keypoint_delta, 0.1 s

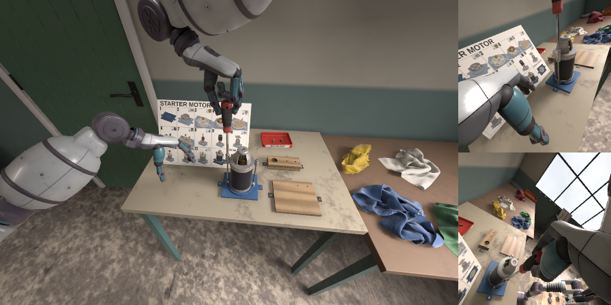R -8 242 446, 10 98 -14, 95 -14 -29, 11, tips 12 37 152, 25 80 155, 9 55 79. L -198 484 433, 23 95 -20, -65 0 -76, 111, tips 21 8 153, 34 -123 155, 9 -124 154. Base. Camera 610, 0 69 73, 100 0 0

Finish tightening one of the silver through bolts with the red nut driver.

R499490500511499498492502506t511529491i503473490m500500501 L500501500496499498502499504t500499500i500500500m500500500 B500500500
